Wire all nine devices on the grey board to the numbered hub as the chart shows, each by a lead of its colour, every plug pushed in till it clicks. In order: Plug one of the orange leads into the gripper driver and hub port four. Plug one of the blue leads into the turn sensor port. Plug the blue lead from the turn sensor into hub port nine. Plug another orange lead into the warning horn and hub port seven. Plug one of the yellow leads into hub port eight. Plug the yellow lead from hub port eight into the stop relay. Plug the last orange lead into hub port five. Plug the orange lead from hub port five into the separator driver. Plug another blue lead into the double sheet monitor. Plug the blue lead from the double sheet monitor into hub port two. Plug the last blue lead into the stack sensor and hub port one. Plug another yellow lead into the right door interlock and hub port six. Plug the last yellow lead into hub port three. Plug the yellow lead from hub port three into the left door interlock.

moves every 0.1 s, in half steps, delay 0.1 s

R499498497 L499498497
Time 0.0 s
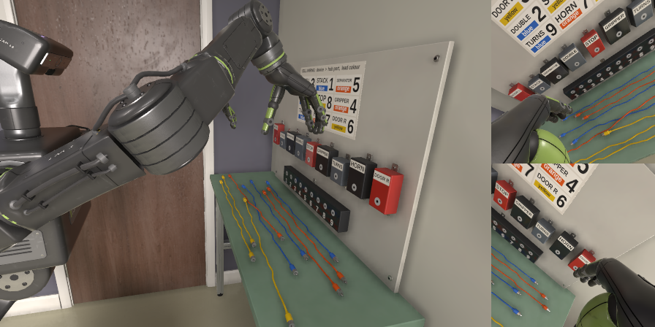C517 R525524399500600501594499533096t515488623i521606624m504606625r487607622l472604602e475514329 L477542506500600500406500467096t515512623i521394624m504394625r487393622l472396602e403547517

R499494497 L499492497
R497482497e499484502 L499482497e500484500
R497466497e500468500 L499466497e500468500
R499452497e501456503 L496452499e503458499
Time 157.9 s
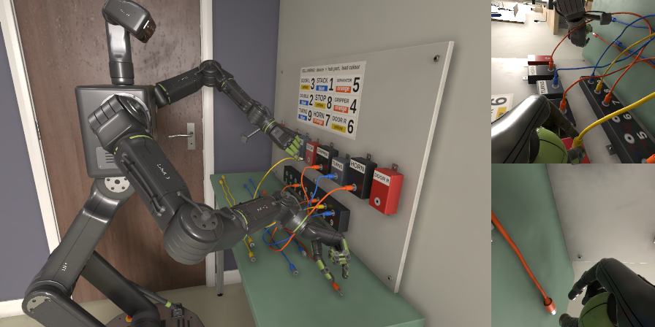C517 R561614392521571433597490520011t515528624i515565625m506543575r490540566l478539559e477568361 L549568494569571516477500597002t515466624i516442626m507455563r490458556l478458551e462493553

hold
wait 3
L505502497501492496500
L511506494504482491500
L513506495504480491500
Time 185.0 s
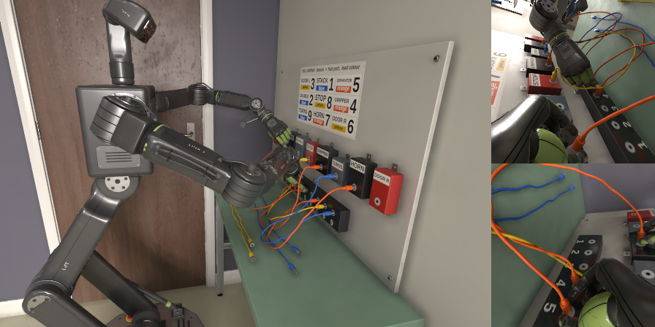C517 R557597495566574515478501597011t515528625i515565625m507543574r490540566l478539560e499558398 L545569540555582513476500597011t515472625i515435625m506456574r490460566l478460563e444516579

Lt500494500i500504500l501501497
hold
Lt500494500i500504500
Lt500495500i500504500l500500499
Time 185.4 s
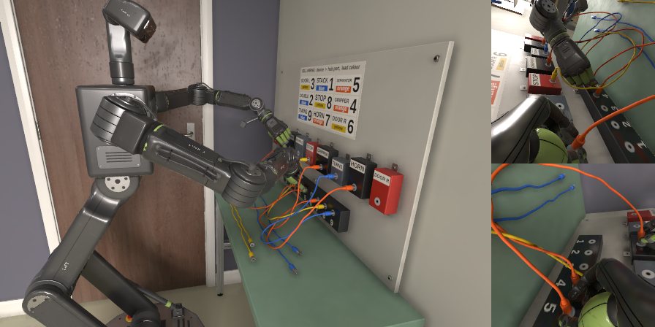C517 R557597495566574515478501597011t515528625i515565625m507543574r490540566l478539560e499558398 L545569540555582513476500597005t515467625i516438625m506456574r490460566l479461560e444516579

Lt500500499i500504500
Li501505500
Lt500494499i500503499
Lt501488497i501507497m500500498r500500498l500499498
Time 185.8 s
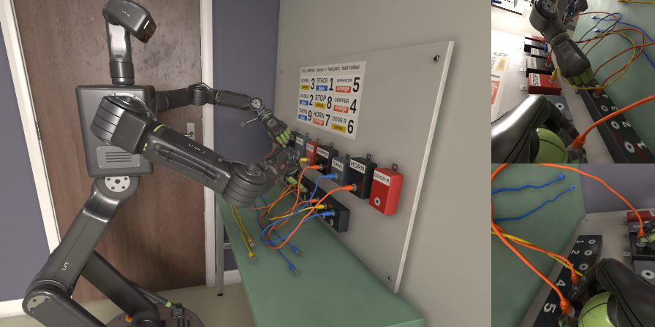C517 R557597495566574515478500597011t515528625i515565625m507543574r490540566l478539560e499558398 L545569540555582513476500597004t515467624i516441626m506456574r490460566l479461560e444516579

Lt502483496i502510496m500500497r500500497l501500497
Lt501485495i502511496m500500497r500500497l501500497
Li502512496m500500497r500500497l501499497
Lm500500497r500500497l501500498
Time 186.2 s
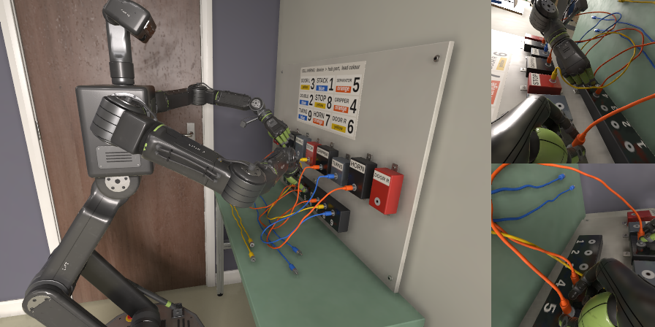C517 R557597495566574515478501597011t515528625i515565625m507543574r490540566l478539560e499558398 L545569541555582513476500597001t515464624i516441625m507456571r490460563l479461556e444516579

Lt501487496m500500497r500500497l500500498
Lm500500497r500500497l500500498
hold
L498496498t502480493i503518493m500500497r500499498l500499498
L502494498t503474489i505524489m500500497e510494494
L506492501t503474489i505525489m500500497r499499498l500499498
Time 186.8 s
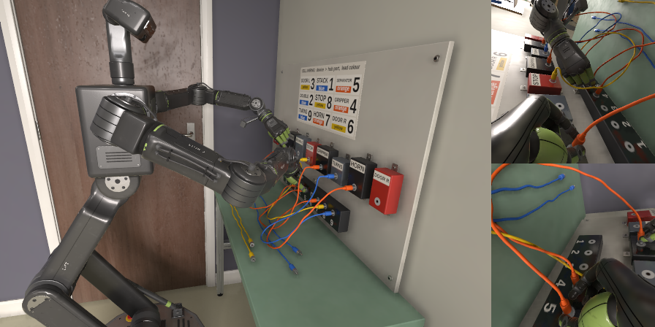C517 R557597495566574515478501597011t515528625i515565625m507543574r490540566l478539560e499558398 L545569541555583513476500597000t515464624i516441625m507456566r491460558l479460553e444516579

L510492502t503473488m500499498
L516492503t502474489m500499498r499499499l500499499
L521494507
L525494508
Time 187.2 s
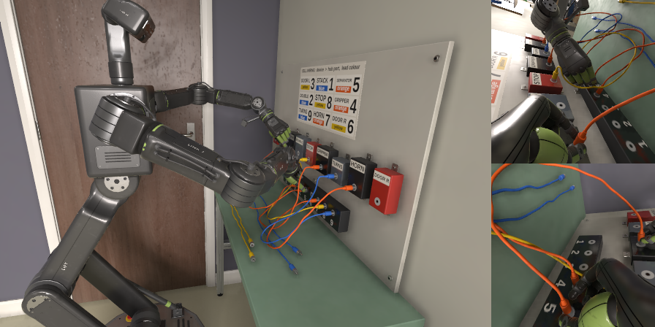C517 R557597495566574515478501597011t515528625i515565625m507543574r490540566l478539560e499558398 L546569541554583513477500597000t519463624i516441625m507455563r490459557l478459551e445515578

L523496507t497475489i505525488r500498499
L523498509t497474489i505525489
L517504506t499478490i504518491
Lt499487495i502512495m500500501
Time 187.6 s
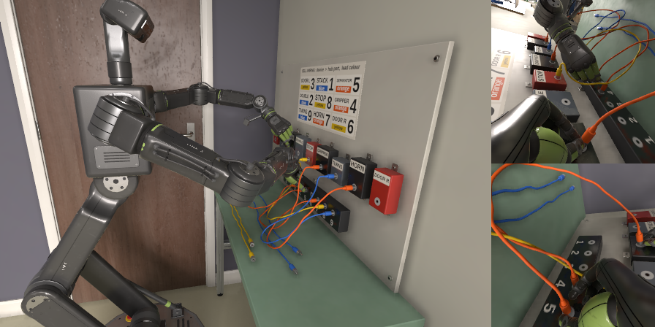C517 R557597495566574515478501597011t515528625i515565625m507543574r490540566l478539560e499557398 L548567541556582513477500597000t518457622i517447623m507455563r490457556l478458551e447516577

Lt498493497i501507497m500500502r500500501l500500501
Lt498499500i500501500m500501503r500501503l501501502
Lt498500500m500501504r500501504l501501503
Lt498498499i500503499m500501504r500501504l501501503
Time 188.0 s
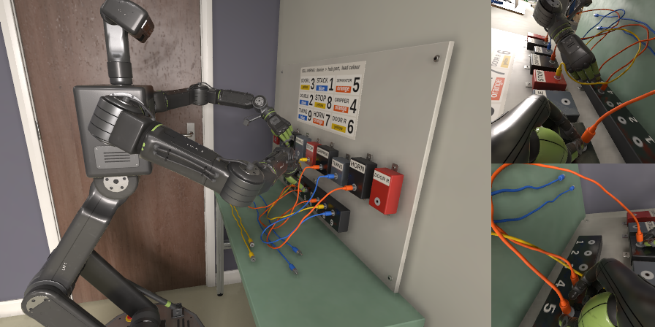C517 R557597495566574515478501597011t515528625i515565625m507543574r490540566l478539560e499557398 L548567541556582513477500597000t517457623i516445624m507456565r490458557l478459552e447516577

L508506502t499499499i501503499r500500504l500501503
L505500497m499500502
L505496497t499500500i500502500
L505498497t499505501i499497500m500500502r500499503l501500502
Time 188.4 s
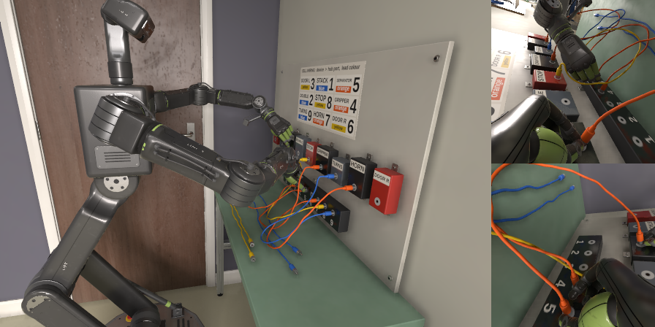C517 R557597495566574515478501597011t515528625i515565625m507543574r490540566l478539560e499558398 L548567541556582513477500597000t516458622i517445624m506456569r490460560l478460555e446516578

L505498497t499511502i499491501m500500502r500500504l500500502
Lt499513502i499490501m500500502r501501504
Li499492501m500500502r501501504l500500502
Lm500500502l501500502
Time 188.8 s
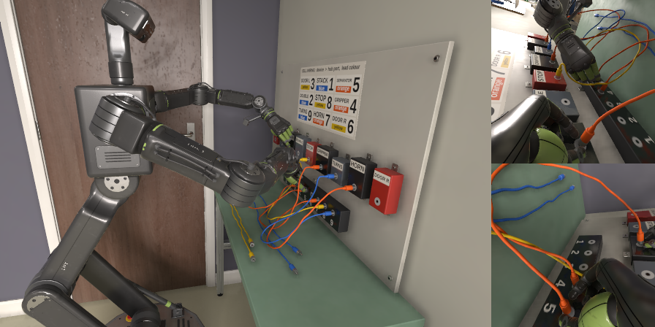C517 R557597495566574515478501597011t515528625i515565625m507543574r490540566l478539560e499558398 L548567541556582513477500597007t515469624i516437625m506456571r490461562l478460557e446516578

Lm500500502r500499504l501500503
Lm500500502
Lr500498504l501501503
Lr500498504
Lr500497504
L507498497
Lr500497503
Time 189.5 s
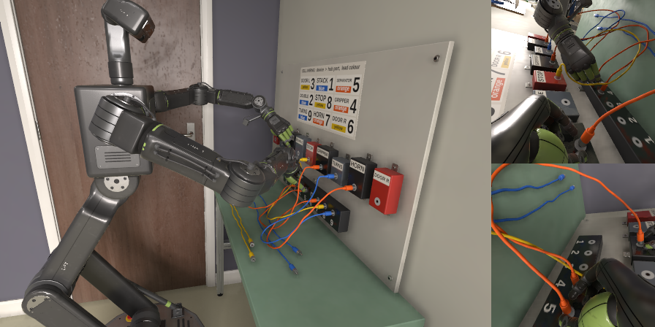C517 R557597495566574515478501597011t515528625i515565625m507543574r490540566l478539560e499558398 L548567541556582513477500597011t515472625i515434625m506456574r490460567l479462561e446516578

L505500497r500498502l501500500
L501504496
L497508493r500498501l501500499
L492514492l500500499
L487518493l500499499
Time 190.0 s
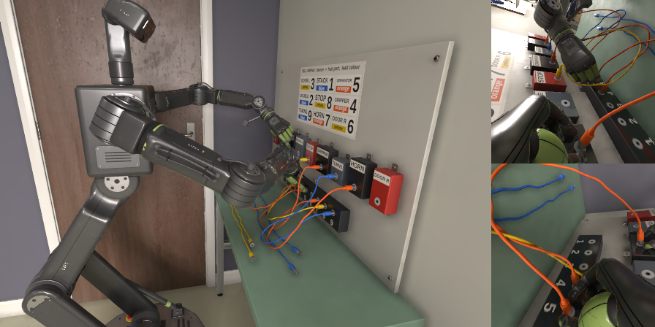C517 R557597495566574515478501597011t515528625i515565625m507543574r490540566l478539560e499558398 L548567541556582513477501597011t515472625i515434625m506456574r490458569l479462560e446516578

L485520495r500501498
L488518497t500494500i500504500r500502498
L497502497502500502500r500502498
Lt500494500i500504500
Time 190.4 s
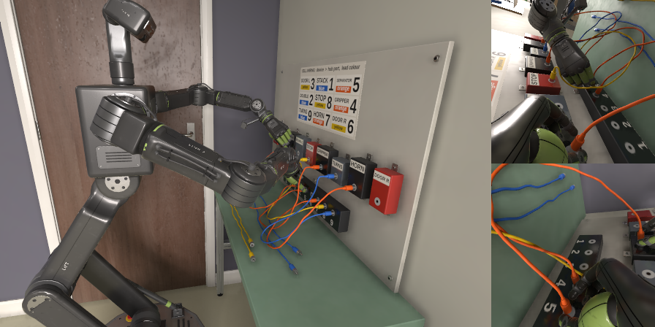C517 R558597495566574515478501597011t515528625i515565625m507543574r490540566l478539560e499558398 L546571540555582513476500597008t515469625i515436625m506456574r490459567l479461560e444517579

Lt500499499i501505500
hold
Li501505500
Li500505500
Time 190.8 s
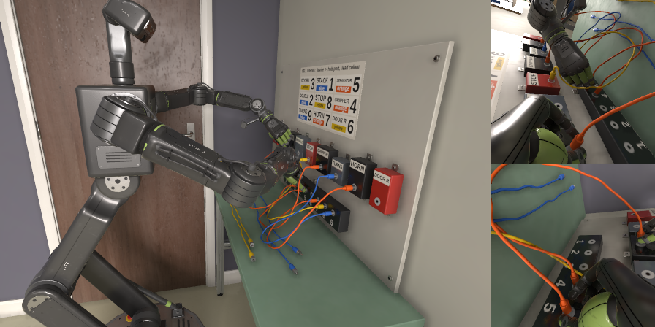C517 R557597495566574515478501597011t515528625i515565625m507543574r490540566l478539560e499558398 L545571540555583514477500597004t515468624i516441625m506456574r490460566l479461560e444516579

Lt499500500i500505500
Lt500496499i500503498r500500499
Lt501491498i501507497m500500497r500500497l500500498
Lt502487496i502509496l500500497
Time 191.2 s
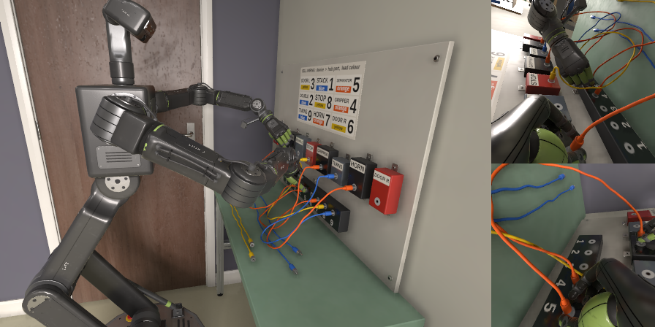C517 R557597495566574515478501597011t515528625i515565625m507543574r490540566l478539560e499558398 L545570540555583514477500597004t515469624i516444625m506456574r490460566l479461560e445516579

Lm500500497r500500497
Lt501488496i502510496m500500497r500500497l501500497
Li501511496m500500497r500500497
Lm500500497r500500497l501499498
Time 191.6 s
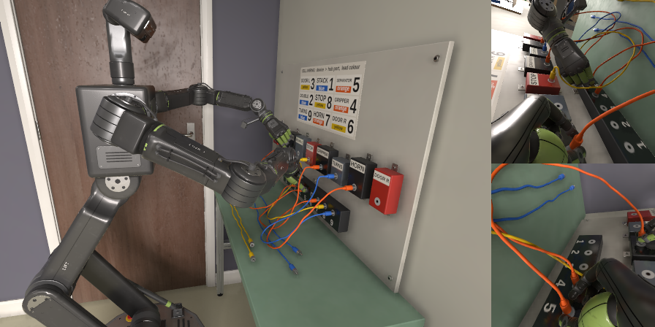C517 R557597495566574515478500597011t515528625i515565625m507543574r490540566l478539560e499558398 L545571540555583514476500597001t516466624i517444625m506456570r490460562l479461556e445516579

Li502511496m500500497r500500497l500500498
Lt501488497m500500497l500500498
L502496498t502481494i504518493m500500497r500499498l500499498
L510494502t502475491i504524489m500500497r500499498
L520494504t502475490i502524488l500499499
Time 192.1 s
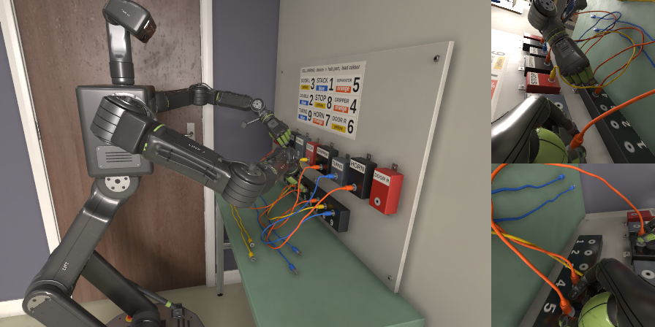C517 R557597495566574515478501597011t515528625i515565625m507543574r490540566l478539560e499558398 L546571540554583514476500597000t517463623i521449624m507456565r490459558l479460553e445516579

L525490506t501479491m500499498r499499498l500499499
L529490508i502518491e522500484
L531490509t500482492i503516492r499499499l499499500
L528492510i503517491r500498499
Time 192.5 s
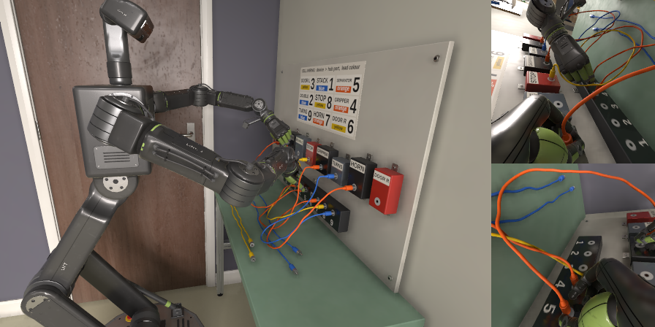C517 R557596495566574515478501597011t515528625i515565625m507543574r490540566l478539560e499558398 L547571541555582513478499598000t518458622i518452623m507455563r490459556l479459550e447517577

L526492510t500481491i504519490
hold
Lt498482492
hold
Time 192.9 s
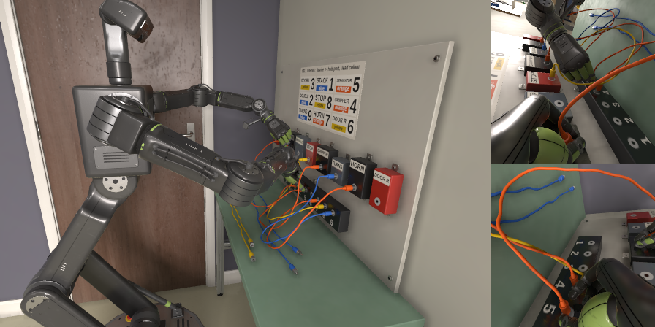C517 R557596495566574515478501597011t515528625i515565625m507543574r490540566l478539560e499557398 L548571541557581513479499598000t521456621i517451624m507455563r491457555l479458549e447518577

Li504521489
hold
Lt496484492
hold
